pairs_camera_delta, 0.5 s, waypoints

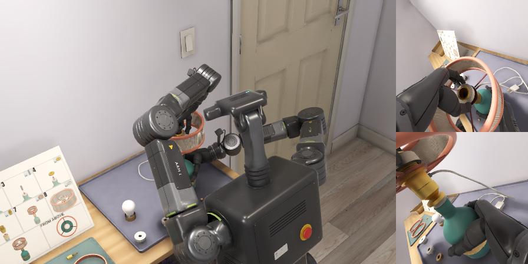R -67 148 1646, -53 74 -42, -82 -32 48, 96, tips 15 -12 122, 21 105 124, 4 97 126, -12 99 122, -27 97 106. L -68 4 1544, 4 81 58, 94 -23 26, 45, tips 16 -16 124, 24 -76 125, 7 -75 125, -10 -42 56, -22 -42 51. Base. Camera 1910, -3 -81 -58

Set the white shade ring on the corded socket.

R: position x=+0 y=+1 z=-1 rotation rx=-0.1 ry=+0.0 rz=-0.2 grip=-13 thumb thumb_x=-1 thumb_y=+5 thumb_z=+1 index index_x=-1 index_y=-4 index_z=+1 middle middle_x=+0 middle_y=-7 middle_z=+0 ring ring_x=+0 ring_y=-3 ring_z=+0 little little_x=+0 little_y=+1 little_z=-1 | L: position x=-1 y=+1 z=-1 rotation rx=+0.7 ry=+19.5 rz=+14.0 grip=-14 thumb thumb_x=+1 thumb_y=-15 thumb_z=-2 index index_x=-1 index_y=+8 index_z=-1 middle middle_x=+0 middle_y=+6 middle_z=-1 ring ring_x=+0 ring_y=+1 ring_z=+0 little little_x=+1 little_y=+0 little_z=+0 | base forward=+0 left=+0 turn_left=+0.0
